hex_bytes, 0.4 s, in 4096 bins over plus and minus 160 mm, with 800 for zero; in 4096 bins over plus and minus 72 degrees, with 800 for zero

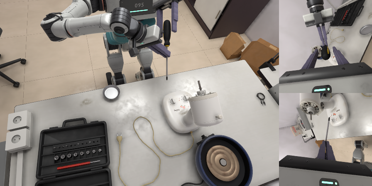R 153 515 477, 73 68 13, -68 67 31, 5. L 153 474 567, 3 45 -89, -62 71 34, 64. Camera 845, 6 88 48, 100 -7 0

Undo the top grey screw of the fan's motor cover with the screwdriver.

800800800800800800FFF7FB8078C28008008007FC
